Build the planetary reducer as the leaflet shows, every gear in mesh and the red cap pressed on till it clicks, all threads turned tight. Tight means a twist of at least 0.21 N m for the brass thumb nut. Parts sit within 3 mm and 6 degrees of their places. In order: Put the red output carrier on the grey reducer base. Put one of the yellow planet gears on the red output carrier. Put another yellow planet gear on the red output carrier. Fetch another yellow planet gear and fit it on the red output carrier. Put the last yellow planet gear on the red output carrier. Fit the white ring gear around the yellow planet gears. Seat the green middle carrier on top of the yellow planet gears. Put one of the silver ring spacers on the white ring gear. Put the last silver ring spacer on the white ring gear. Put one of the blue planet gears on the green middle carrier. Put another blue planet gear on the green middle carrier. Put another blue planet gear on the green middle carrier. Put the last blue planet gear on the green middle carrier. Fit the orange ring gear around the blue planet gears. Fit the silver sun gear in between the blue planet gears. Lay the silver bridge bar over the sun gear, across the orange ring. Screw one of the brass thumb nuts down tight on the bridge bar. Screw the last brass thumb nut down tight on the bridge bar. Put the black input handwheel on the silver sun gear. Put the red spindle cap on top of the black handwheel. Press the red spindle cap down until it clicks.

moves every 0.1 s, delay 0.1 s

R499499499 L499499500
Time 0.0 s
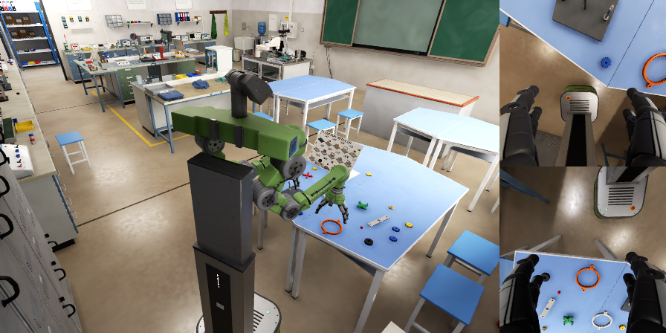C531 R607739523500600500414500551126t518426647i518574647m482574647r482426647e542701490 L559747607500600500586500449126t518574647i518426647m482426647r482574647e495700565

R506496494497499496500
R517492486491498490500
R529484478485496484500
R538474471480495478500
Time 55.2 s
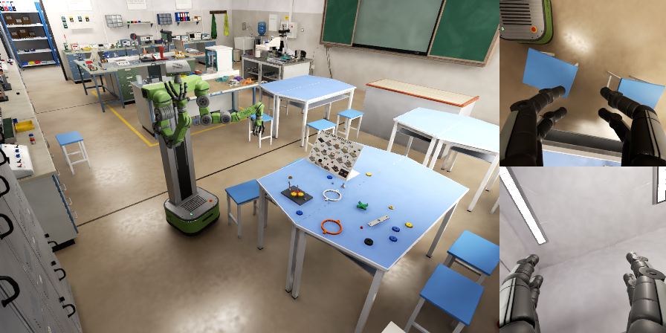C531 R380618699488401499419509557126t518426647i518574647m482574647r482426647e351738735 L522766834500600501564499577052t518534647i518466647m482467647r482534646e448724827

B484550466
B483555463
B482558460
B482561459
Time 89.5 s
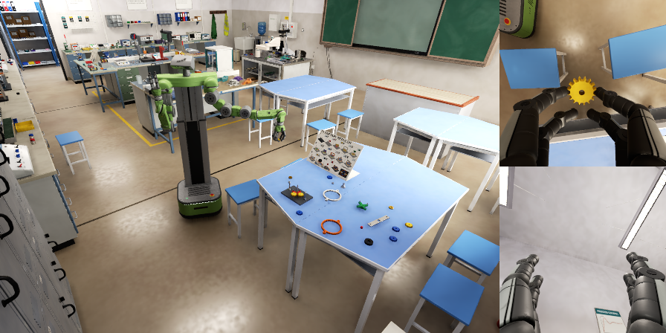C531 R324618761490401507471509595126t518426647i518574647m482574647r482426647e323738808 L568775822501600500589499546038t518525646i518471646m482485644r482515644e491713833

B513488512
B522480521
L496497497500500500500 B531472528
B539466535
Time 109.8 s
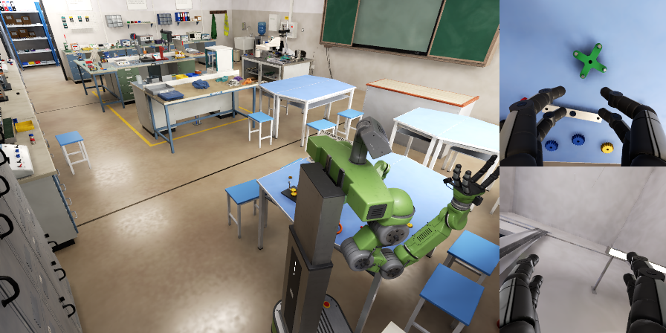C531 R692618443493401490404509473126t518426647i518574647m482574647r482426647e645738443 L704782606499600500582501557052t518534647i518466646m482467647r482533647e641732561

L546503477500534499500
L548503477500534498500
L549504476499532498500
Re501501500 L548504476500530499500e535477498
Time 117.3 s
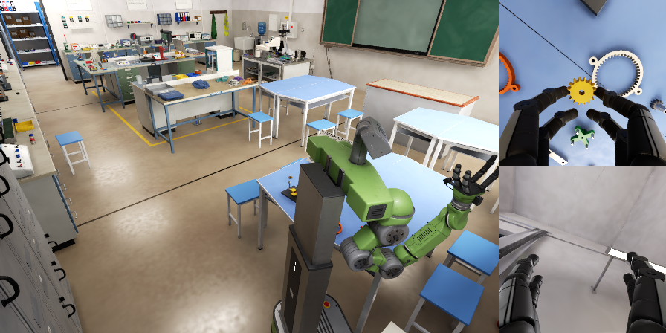C531 R692618443493401490404509473126t518426647i518574647m482574647r482426647e645737443 L648780633501600500520500598038t518525646i518471646m482486644r482514644e621737563

L453493526500474501500
L453492527501475501500
L453492526500477501500
L453492526500478501500
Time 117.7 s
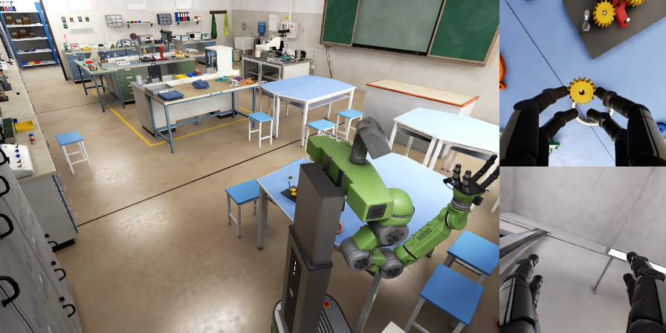C531 R692618443493401490404509473126t518426647i518574647m482574647r482426647e645737443 L629777645501600499483501598038t518525646i518471646m482486644r482514644e617735570

L453492526501479501500
L453492526501480501500
L453494526501481501500
L456502524500482500500
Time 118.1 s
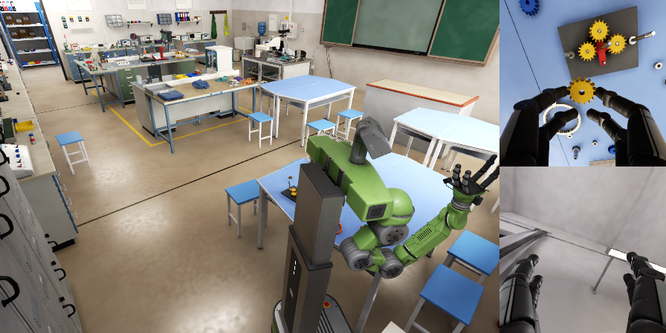C531 R692618443493401490404509473126t518426647i518574647m482574647r482426647e645737443 L609774656500600499454501589038t518525646i518471646m482486644r482514644e611732581

L463511519500484500500
L477522511501489501500
L491530503502494501500
L499533499
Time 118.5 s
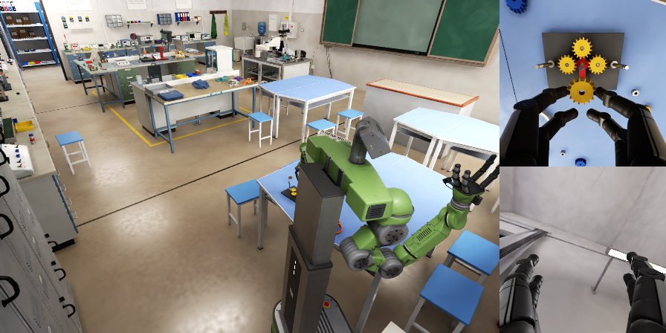C531 R692618443493401490404509473126t518426647i518574647m482574647r482426647e645737443 L596781663501600498437502578038t518525646i518471646m482486644r482514644e605732589

L501532498501500500500
L501526499
L501518499
L500508499
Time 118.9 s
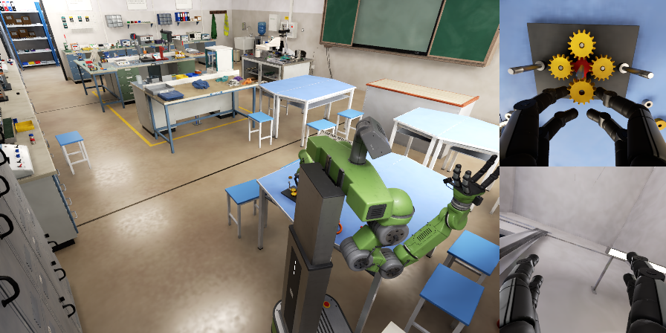C531 R692618443493401490404509473126t518426647i518574647m482574647r482426647e645737443 L596793663500600499436501577038t518525646i518471646m482486644r482514644e605739588

hold
L500499499
L500499499
hold
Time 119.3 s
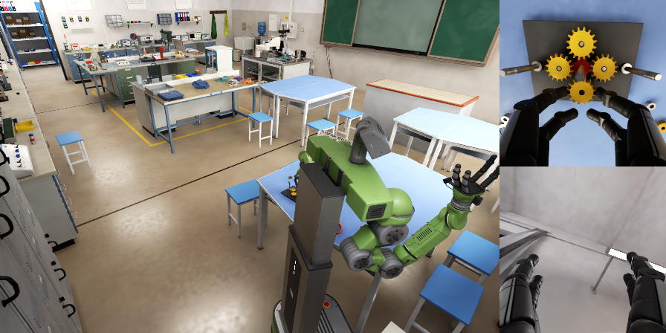C531 R692618443493401490404509473126t518426647i518574647m482574647r482426647e645737443 L596794663500600499436501577038t518525646i518471646m482486644r482514644e605740587

hold
hold
L500498499
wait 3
L501501499500499500500
L502502500500498501500
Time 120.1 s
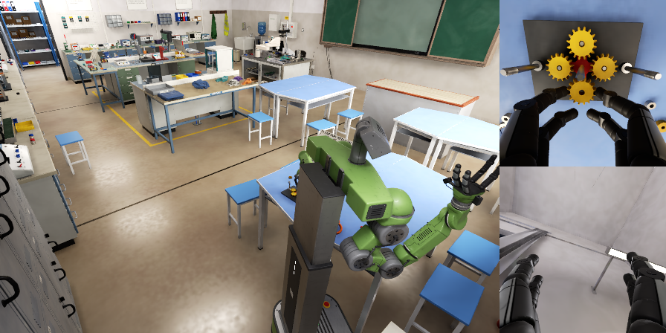C531 R692618443493401490404509473126t518426647i518574647m482574647r482426647e645737443 L596794663500600499437501577038t518525646i518471646m482486644r482514644e605740587

L501504500
L500505499
L500506498
L500505499
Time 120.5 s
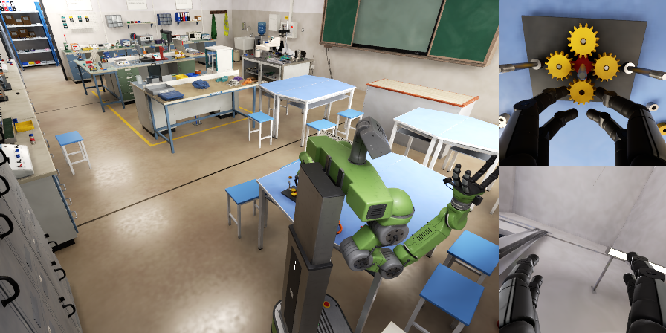C531 R692618443493401490404509473126t518426647i518574647m482574647r482426647e645737443 L597796663499600499435500576038t518525646i518471646m482486644r482514644e605740587

L500506499
L500506499
hold
hold
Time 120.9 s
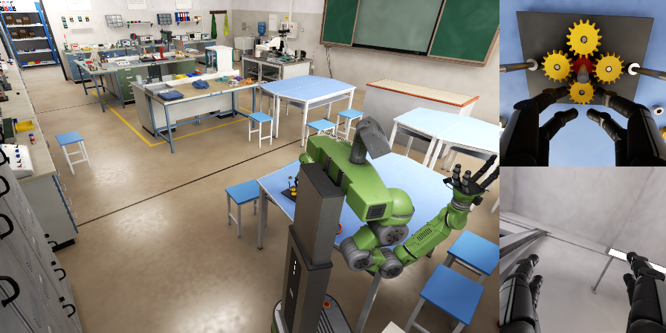C531 R692618443493401490404509473126t518426647i518574647m482574647r482426647e645737443 L597799663499600499435500576038t518525646i518471646m482486644r482514644e605741587

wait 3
Lt500496499i500506499
Lt500501500i500501500
Li500499500m500499500r500501500
L499500499t500501500i500498500m500498500r500502500
Lt500502500i500498500m500497500r500503500
Lt500503500i500497500m500496500r500504500
Lt500507500i500493500m500486502r500514502
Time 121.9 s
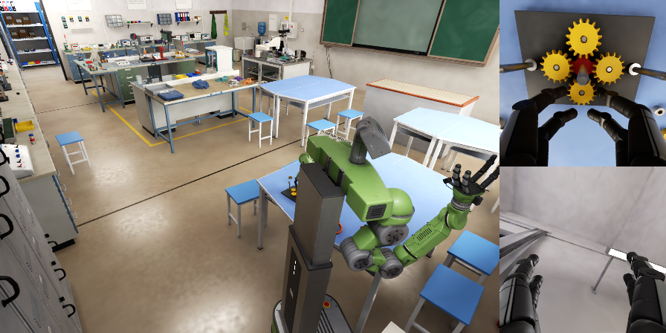C531 R692618443493401490404509473126t518426647i518574647m482574647r482426647e645737443 L597799663499600499435500576042t518527647i518469646m482484644r482516644e605741587

Lt500505500i500495500m500486502r500514502
Li500498500m500488502r500512502
Li500502500m500493501r500507501
L500499499
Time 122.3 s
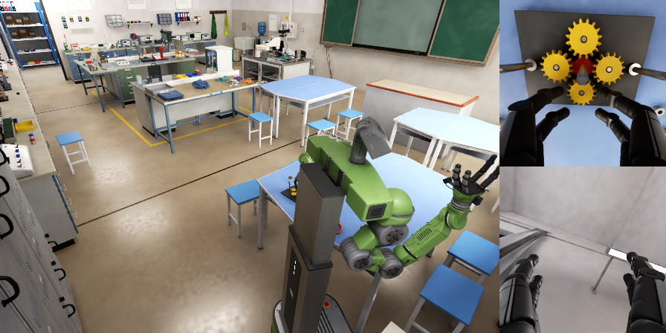C531 R692618443493401490404509473126t518426647i518574647m482574647r482426647e645737443 L597799663499600499435500576053t518533647i518464646m482471646r482529646e605741587

hold
hold
L500493499t500506500i500495500m500494500r500506500
L499487499t500511500i500489500m500488500r500512500
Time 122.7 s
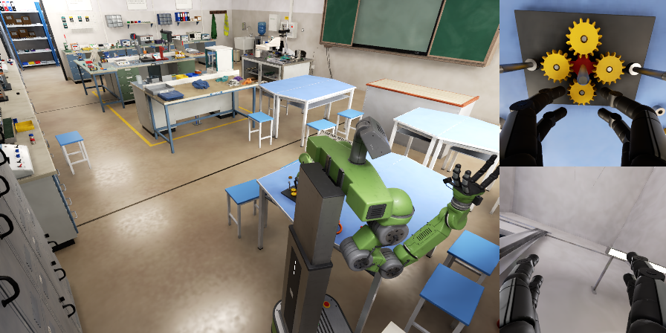C531 R692618443493401490404509473126t518426647i518574647m482574647r482426647e645737443 L597799663499600499435500576051t518533647i518466647m482467646r482533646e605741587

L499480499t500516500i500485500m500484500r500516500
L499476499t500517500i500483500m500482500r500518500
L500473499t500517500i500482500m500482500r500518500
L500474499t500517500i500481500m500482500r500518500
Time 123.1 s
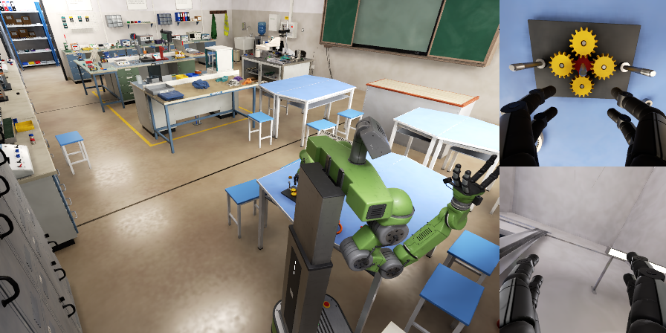C531 R692618443493401490404509473126t518426647i518574647m482574647r482426647e645737443 L597791663499600500435500576088t518552647i518449647m482449647r482551647e605739587

L499474499t500517500i500482500m500482500r500518500
L500474499t500513500i500486500m500486500r500514500
L503474498
L510474497i500498500
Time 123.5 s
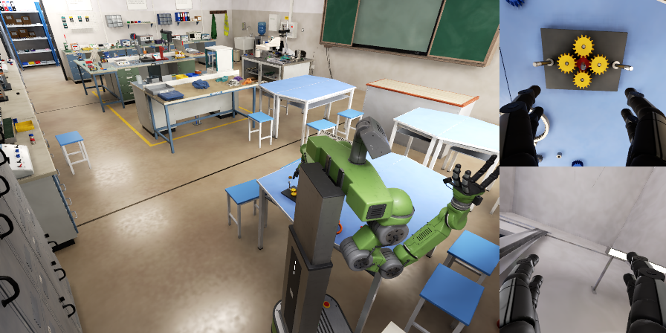C531 R692618443493401490404509473126t518426647i518574647m482574647r482426647e645737443 L597780663500600500435500576126t518573647i518427647m482427647r482573647e605735588

L526479493
L541486490500500499500
L551492488e520498490
Re502502500 L554495488e521499492
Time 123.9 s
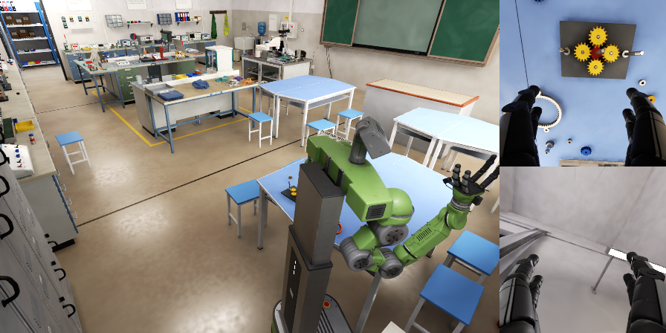C531 R692618443493401490404509473126t518426647i518574647m482574647r482426647e645737443 L610772660500600500435500576126t518574647i518426647m482426647r482574647e609731587

L554496488e521501493
L554498487e520500494
L554496487501501499500
L553499486
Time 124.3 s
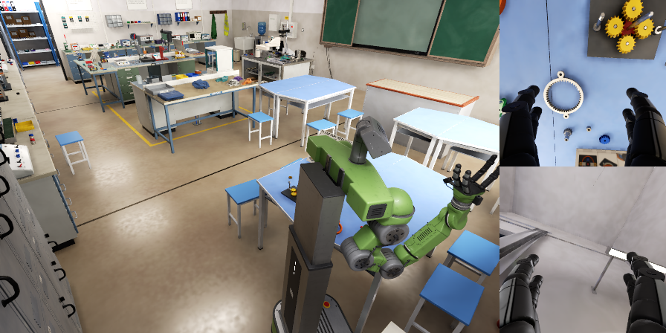C531 R692618443493401490404509473126t518426647i518574647m482574647r482426647e645737443 L633771655500600500435500576126t518574647i518426647m482426647r482574647e618731583

Re500501500 L552503486e520501496
L552508486
L550515486
L548520485
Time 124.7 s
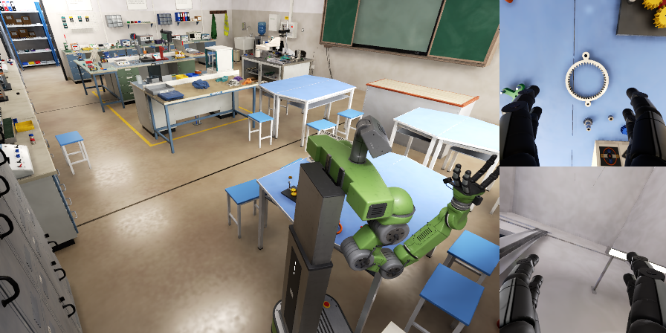C531 R692618443493401490404509473126t518426647i518574647m482574647r482426647e645737443 L656774650500600501436499577126t518574647i518426647m482426647r482574647e627732581

L548521486
L546521486
L537517489
L525511492
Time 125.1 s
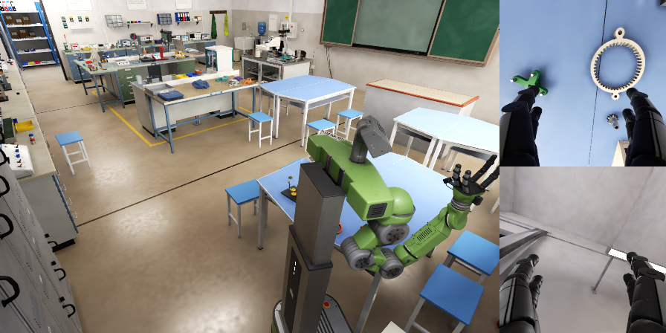C531 R692618443493401490404509473126t518426647i518574647m482574647r482426647e645737443 L676783644500600500436500577126t518574647i518426647m482426647r482574647e636737580

L512505495
hold
L499499499
hold
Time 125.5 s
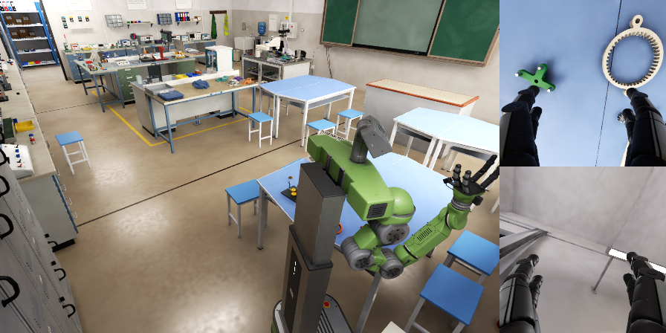C531 R692618443493401490404509473126t518426647i518574647m482574647r482426647e645737443 L681785643500600501436500577126t518574647i518426647m482426647r482574647e639738580

B499500500
B493504500
B481510500
B467518500
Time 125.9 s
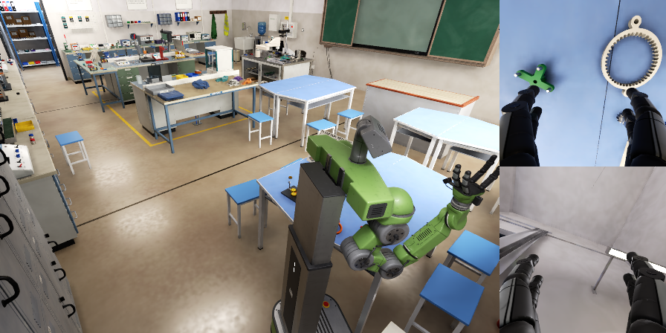C531 R692618443494401490404509473126t518426647i518574647m482574647r482426647e644737443 L680785643500600501436499577126t518574647i518426647m482426647r482574647e637738580

B456523500
B449527500
B447528500
B449527500
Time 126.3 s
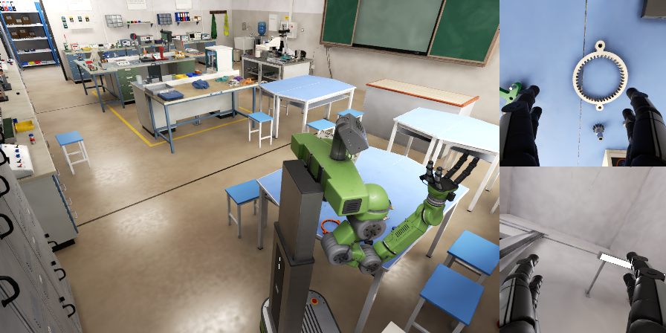C531 R668618449493401490404510473126t518426647i518574647m482574647r482426647e625737448 L658785650501600501436500577126t518574647i518426647m482426647r482574647e619738585

B455524500
B465519500
B478512500
hold
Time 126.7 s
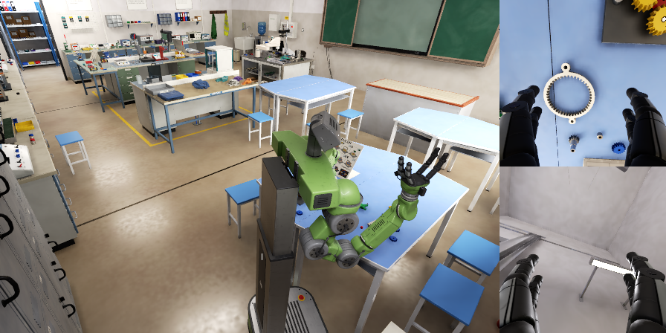C531 R649618456493401490404509473126t518426647i518574647m482574647r482426647e605737455 L639785656501600501436500577126t518574647i518426647m482426647r482574647e599738592

L503500498500500501500
L504500498
hold
hold
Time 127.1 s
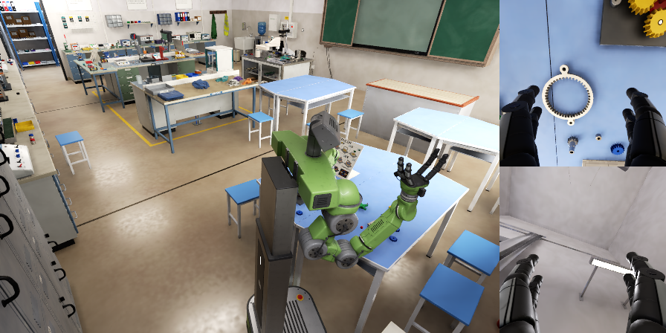C531 R651618455494401490404509473126t518426647i518574647m482574647r482426647e603737455 L639785655500600501436500577126t518574647i518426647m482426647r482574647e596738592

hold
hold
hold
hold
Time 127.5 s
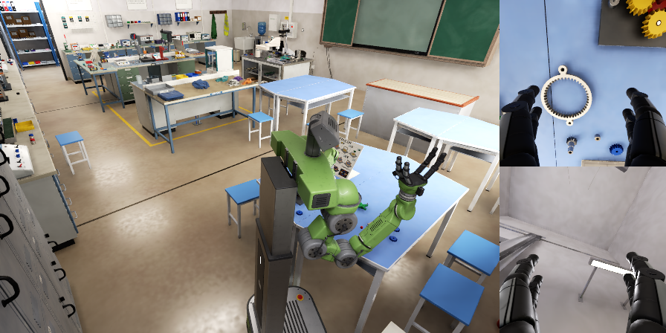C531 R649618456493401490404509473126t518426647i518574647m482574647r482426647e603737455 L638785656500600500436500577126t518574647i518426647m482426647r482574647e596738592

hold
L501500499
L506503499500499500500
L514508498500497500500
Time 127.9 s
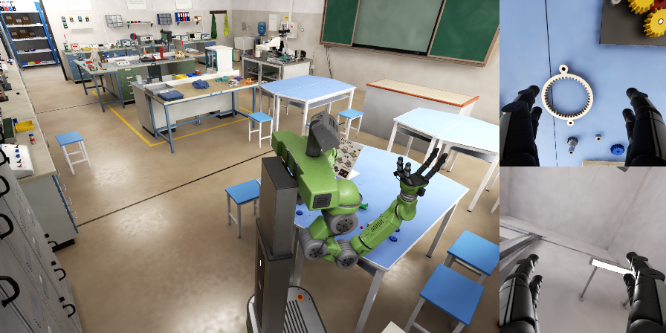C531 R650618455493401490404509473126t518426647i518574647m482574647r482426647e603737455 L639786656500600500436500577126t518574647i518426647m482426647r482574647e596738593

L523513497500495500500
L529516497500493500500
L526514497500494500500
L518509497500496499500
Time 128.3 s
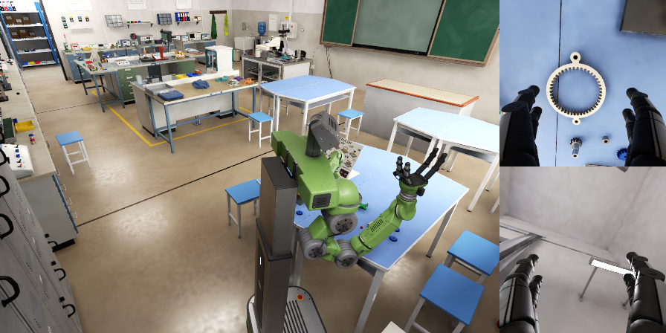C531 R650618456493401490404509473126t518426647i518574647m482574647r482426647e603737455 L649792655499600499430500571126t518574647i518426647m482426647r482574647e602738594

L508504498
hold
hold
L499498499501500500500
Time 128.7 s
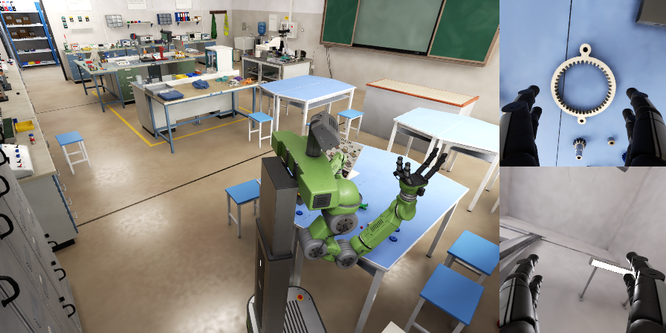C531 R650618455493401490404509473126t518426647i518574647m482574647r482426647e603737455 L653794655500600499428500570126t518574647i518426647m482426647r482574647e604737595

hold
hold
L498513498500501500500
L497526498
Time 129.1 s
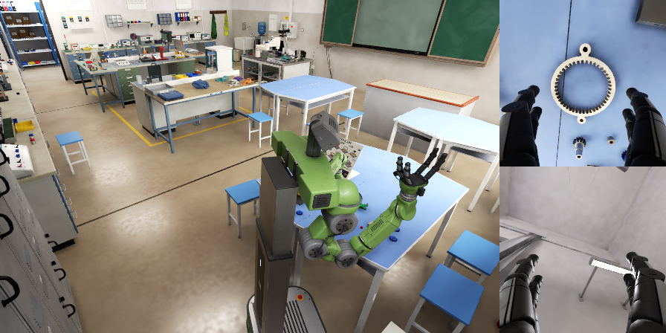C531 R650618455493401490404509473126t518426647i518574647m482574647r482426647e603737455 L653794655500600500428500570126t518574647i518426647m482426647r482574647e604737595

L497524498
L499512499
L499507499
L499506498
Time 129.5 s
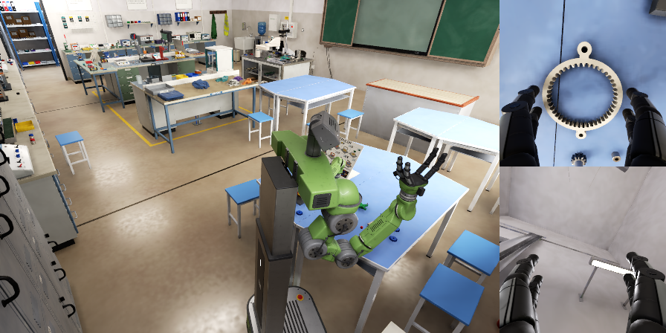C531 R650618456493401490404509473126t518426647i518574647m482574647r482426647e603737455 L652803654500600500429500570126t518574647i518426647m482426647r482574647e604740594

L499505499
L500503499
hold
L499500499
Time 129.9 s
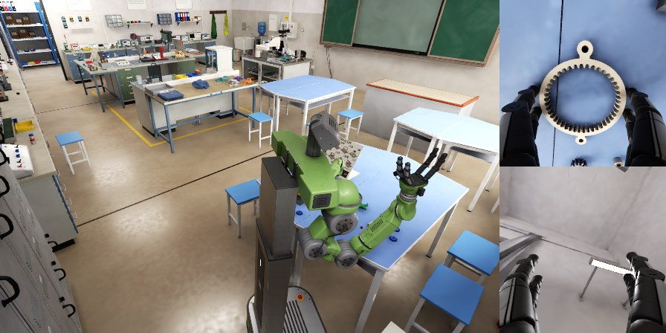C531 R650618455493401490404509473126t518426647i518574647m482574647r482426647e603737455 L652805654500600500429500570126t518574647i518426647m482426647r482574647e604740594

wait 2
Lt500498500i500503500m500503500r500497500
Lt500495500i500505500m500505500r500495500
hold
Lt500496500i500504500m500505500r500495500
Lt500501500i500499500m500505500r500495500
Lt500496501i500507502m500507502r500493502
Lt500486504i500523505m500521505r500479505
Lt500476504i500538504m500536504r500464504
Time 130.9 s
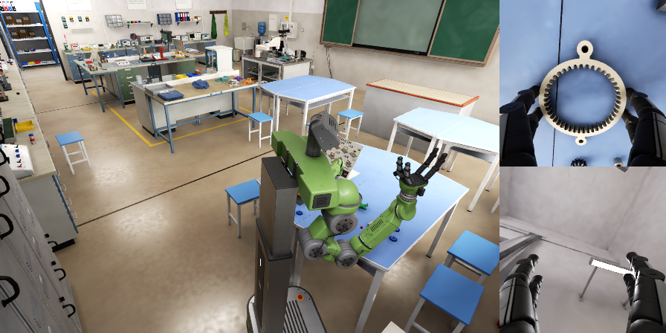C531 R650618455493401490404509473126t518426647i518574647m482574647r482426647e603737455 L652805654500600500429500570123t518570647i518430647m482431646r482568646e604741594

Lt500474504i500540503m500541503r500459503
Lm500539503
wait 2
L500494499
L499487499
L498478500500498500500
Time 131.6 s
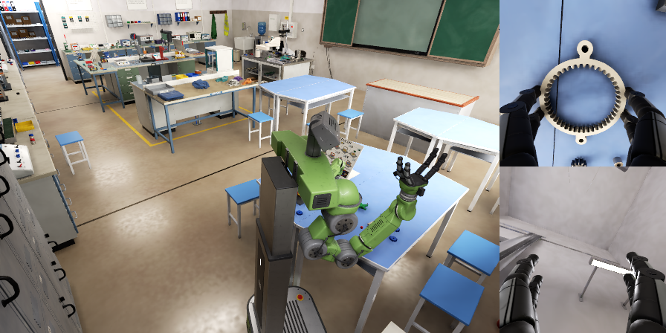C531 R650618455493401490404509473126t518426647i518574647m482574647r482426647e603737455 L652805654500600500429500570119t519568648i518432647m482433647r482567647e604741594

L493472502500494500500
L482468505500488500500
L470466507500482500500
L461465509500476500500
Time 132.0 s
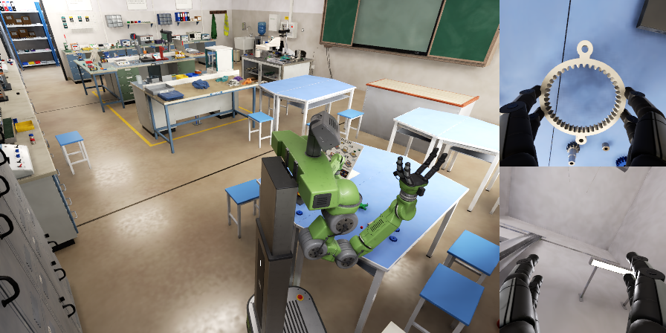C531 R650618455493401490404509473126t518426647i518574647m482574647r482426647e603737455 L649794655500600500423500564119t519568648i518432647m482433647r482567647e602739594

L457466509499472500500
L455467508499469501500
L455468506499467501500
L454471503499466501500
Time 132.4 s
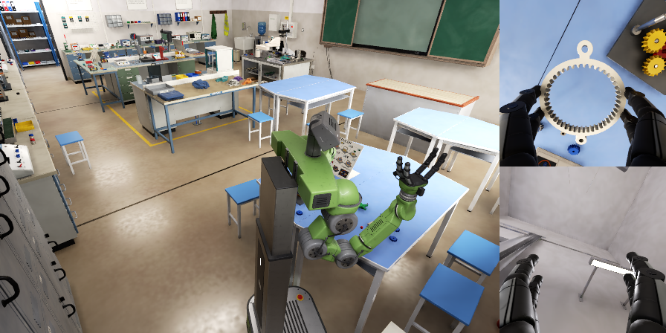C531 R650618456493401490404509473126t518426647i518574647m482574647r482426647e603737455 L632780659501600500404501530119t519568648i518432647m482433647r482567647e594738594

L453475500499465501500
L450486495499466501500
L446496491499467501500
L445504489499469501500
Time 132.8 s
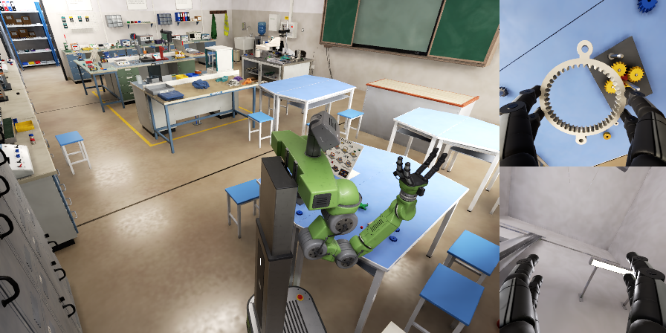C531 R650618456493401490404509473126t518426647i518574647m482574647r482426647e603737455 L612771659501600500402501481119t519568648i518432647m482433647r482567647e585736592

L447508489499471501500
L456516491500476501500
L467523493500482501500i501540503m501539503r501461503
L482523496499489501500
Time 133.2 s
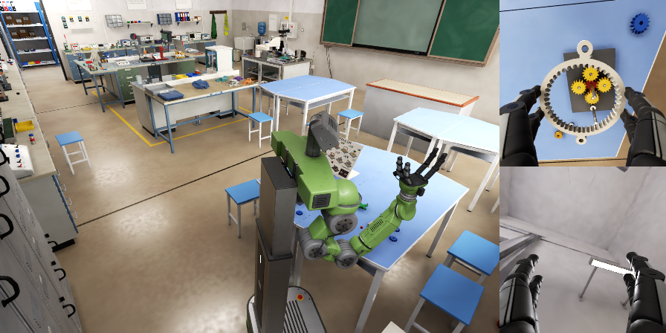C531 R650618455493401490404509473126t518426647i518574647m482574647r482426647e603737455 L592774655501600500418501443119t519568648i518432647m482433647r482567647e576740585

L494517498
L498509499
hold
Li501540503m501538503r501461503e498480492
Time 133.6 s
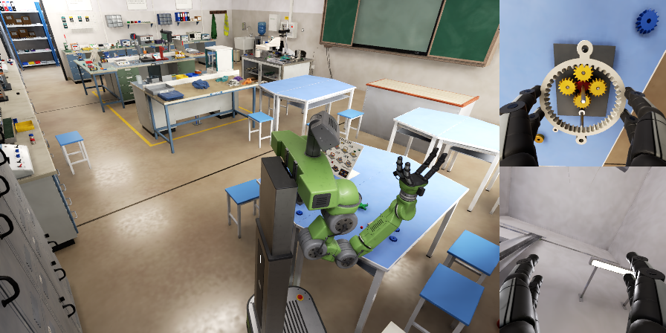C531 R650618456493401490404509473126t518426647i518574647m482574647r482426647e603737455 L587782654500600499424499435119t519568648i518433647m482434647r482567647e574746583

Le498480492
hold
Lt498474504i501540503m501538503r501461503
Li501540503m501538503r501461503
L499501500500500499500i501540503m501538503r501461503
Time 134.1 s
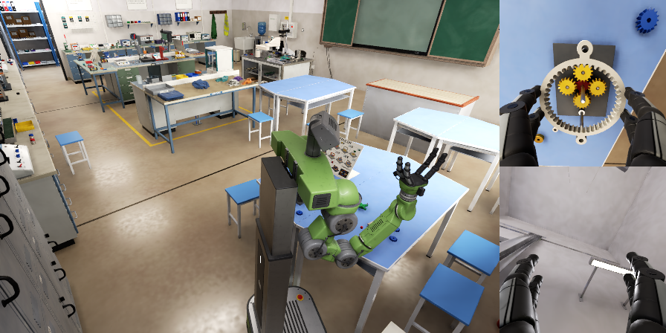C531 R650618456493401490404509473126t518426647i518574647m482574647r482426647e603737455 L587782654500600499424499436119t519568648i518433647m482433647r482567647e574746583

L498504500t499474503i501540503m501538503r501461503
L498505499i501540503m501538503r501461503
L499505499i501540503m501538503r501461503e499501498
L500505499i501540503m501538503r501461503e499500498
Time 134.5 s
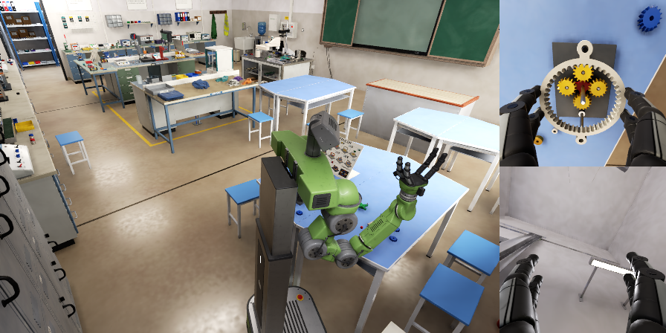C531 R650618456493401490404509473126t518426647i518574647m482574647r482426647e603737455 L587784655501600499424500436119t519568648i518432647m482433647r482567647e574747584

L500505499i501540503m501538503r501461503e499500498
Li501540503m501538503r501461503e499501499
L499500499i501540503m501538503r501461503
Li501540503m501538503r501461503
